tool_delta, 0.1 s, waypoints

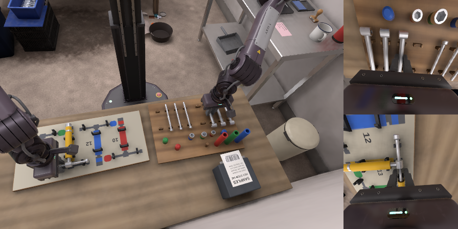R -302 683 153, 0 100 0, 26 0 -97, 19. L 242 689 398, 1 100 0, -98 1 -21, 11. Base. Camera 1522, 10 87 48, 99 -11 0

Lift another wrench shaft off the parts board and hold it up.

R501500499501500501500 L500500502500500500489 B500500500
